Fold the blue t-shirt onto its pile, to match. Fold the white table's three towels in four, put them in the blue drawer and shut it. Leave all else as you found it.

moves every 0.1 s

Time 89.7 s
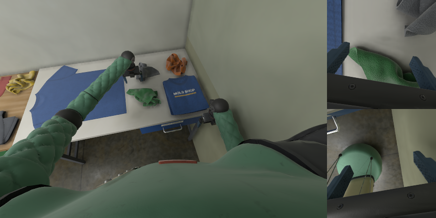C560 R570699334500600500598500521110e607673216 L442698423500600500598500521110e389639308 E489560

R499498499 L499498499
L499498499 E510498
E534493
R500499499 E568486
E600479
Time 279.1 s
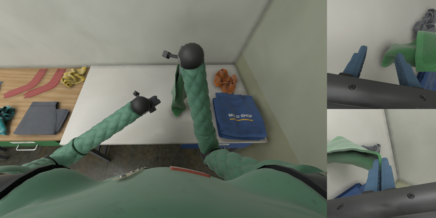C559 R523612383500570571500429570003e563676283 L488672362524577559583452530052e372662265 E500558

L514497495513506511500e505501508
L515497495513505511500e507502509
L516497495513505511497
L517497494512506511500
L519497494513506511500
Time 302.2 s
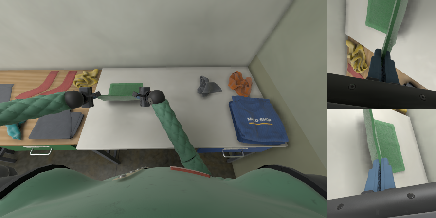C558 R456670374435556551500432574003e556684249 L393670373500574568501568426003e311575259 E500558

R502525469e508503468 L501524469
R501525469502500500500e507502468 L501525468502500500500
R501524469e507501469 L500524469
R501524469502500500500e507500469 L500524469502500500500
R502524468e507499469 L501523469502500501500
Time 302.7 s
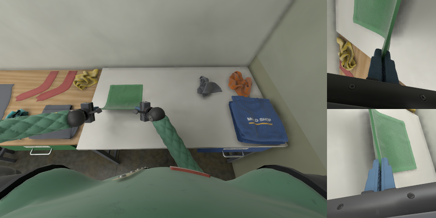C558 R456684358435555553499430571003e562685231 L393684358500571570501570429003e311577253 E500558

R502524468502500500500e507499469 L501523468502500501500
R501523467502500500500e507498469 L501522467502500500500
R501521467502500500500e506497469 L501521467503500500500
R501521467502500500500e506495469 L501521467
R501520468503500500500e506495470 L501520468502500500500
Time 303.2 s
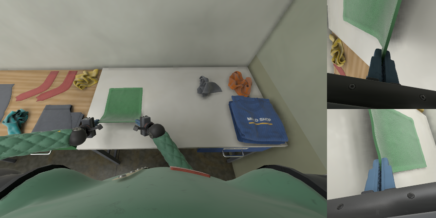C558 R456696342435552555500427569003e567684213 L394696341500568573501573432003e311580250 E500558

R502516473 L501516473502500500500
R502511480 L501511480
R501505489501500500500 L500505489
hold
hold
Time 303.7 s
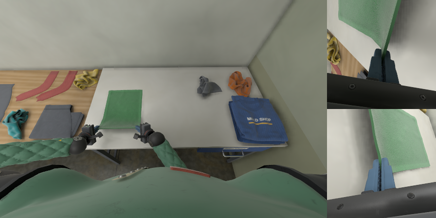C558 R456700335435551556500426567003e570682205 L394701335500567574501574433003e311582248 E500558

hold
hold
hold
hold
R501495504498500500500 L501493503499500500500
R501490510496500500500 L501488509496500501500
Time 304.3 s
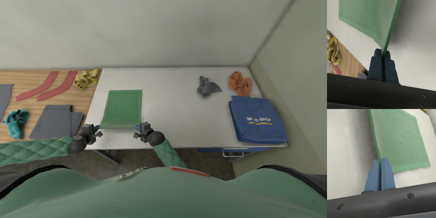C558 R456699337435552555500427569003e569682206 L393699336500568573501573432003e311581248 E500558

R501483517493500499500 L500483516493500501500
R501480521491500499500e481505527 L500480520492500500500
R500478523490500500500e479505531 L500477522491500500500
R500479523490500500500e480504534 L500478522490500500500
R500478524490500500500e480504537 L500478522490500500500
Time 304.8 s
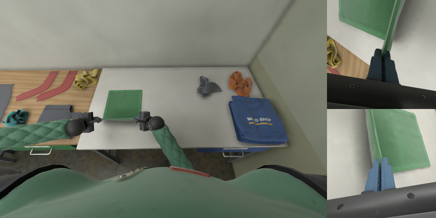C558 R456690348435561546499439579003e562685219 L393689347500579561501561421003e310576250 E500558

R500478525490500500500e479502539 L500478523490500500500
R500480524490500500500e479501539 L500479522490500501500
R500479523489500500500 L500478522490500501500
R500479523489500500500 L501478521489500500500
R500478524490500500500 L501478522489500500500
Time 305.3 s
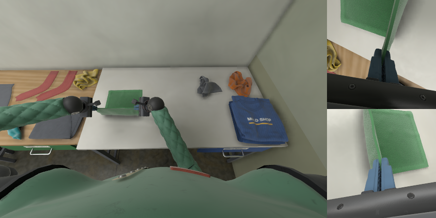C558 R455679361435568534499455589003e553685238 L393679359499589545501545411003e311574256 E500558

R501479524490500500500e479495542 L501479523490500500500
R501480525489500500500e477493542 L500481523490500500500
R500484526488500499500 L500484524489500500500
R499488527488500499500e493490551 L500488526488500500500e509505530
R500495528488500500500e505489553 L500494527488500500500
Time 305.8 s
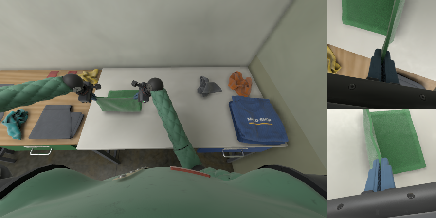C559 R454672375436575519499474597002e545681260 L392671372500596526501526404003e314575267 E500558

R501501529488500500500e501489547 L500500527488500501500
R501508528488500500500 L501508526488500501500
R499513526489500500500 L500513524489500500500
R499516524490500500500e504487537 L499517523490500500500
R500518523490501500500e510487538 L499519521491500500500
